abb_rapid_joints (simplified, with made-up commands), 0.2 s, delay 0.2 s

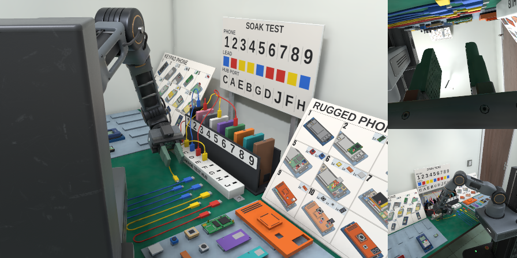R joints 24 60 92 -35 85 -17, 336 -236 870, -86 -24 -46, 27 -96 1, 32. Torso joints 548. Base. Camera -461 -154 1307, 90 -16 -39, -18 -98 0
MoveAbsJ [23.6,60.0,92.4,-34.5,85.0,-16.8], v10, fine, tool0;
g_MoveTo 31.9;
Set_torso [548.1];
Set_base [0.0,0.0,0.0];

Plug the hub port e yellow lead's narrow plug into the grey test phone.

MoveAbsJ [23.8,62.0,90.6,-34.0,85.1,-16.5], v50, fine, tool0;
g_MoveTo 22.9;
